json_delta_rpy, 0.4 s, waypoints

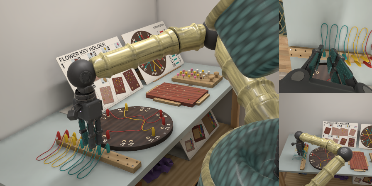R 662 -169 87, -1 -1 -100, 98 -18 -1, 23. Camera -7 452 618, 55 -74 -39, -82 -57 -6

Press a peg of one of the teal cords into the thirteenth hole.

{"arm": {"position": {"x": -0.1, "y": 0.4, "z": -10.4}, "rotation": {"roll": 0.2, "pitch": -0.1, "yaw": 0.0}}}
